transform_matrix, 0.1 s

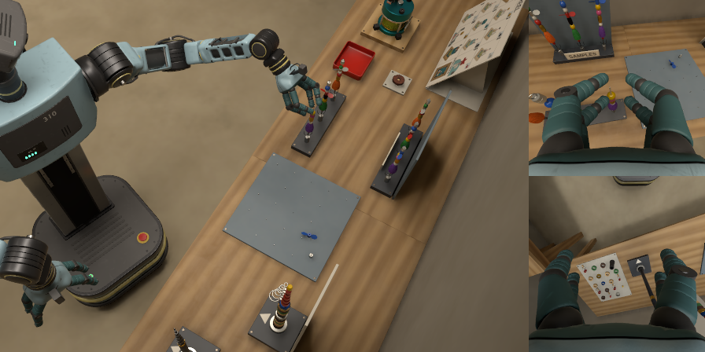R 499 -172 1132, 0 0 -100, 0 100 0, 112, tips 19 -66 131, 19 66 131, -19 66 131, -19 -66 131. L 428 641 993, 80 13 -59, 16 -99 0, 21, tips 19 19 131, 19 -19 131, -19 -19 131, -19 19 131. Base. Camera 966 -86 2239, -32 34 -88, 66 75 5
right matrix: -1.000 0.000 -0.003 0.499 0.000 1.000 -0.001 -0.172 0.003 -0.001 -1.000 1.132; gripper: 0.112; thumb: 0.019 -0.066 0.131; index: 0.019 0.066 0.131; middle: -0.019 0.066 0.131; ring: -0.019 -0.066 0.131
left matrix: 0.578 0.161 0.800 0.428 0.093 -0.987 0.131 0.641 0.811 -0.001 -0.585 0.993; gripper: 0.021; thumb: 0.019 0.019 0.131; index: 0.019 -0.019 0.131; middle: -0.019 -0.019 0.131; ring: -0.019 0.019 0.131
base: 0.000 0.000 0.000

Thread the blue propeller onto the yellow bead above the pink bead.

right matrix: -1.000 0.000 -0.002 0.499 0.000 1.000 0.000 -0.172 0.002 0.000 -1.000 1.132
left matrix: 0.583 0.204 0.786 0.455 0.122 -0.979 0.164 0.602 0.803 0.000 -0.596 0.994; gripper: 0.022; thumb: 0.019 0.020 0.132
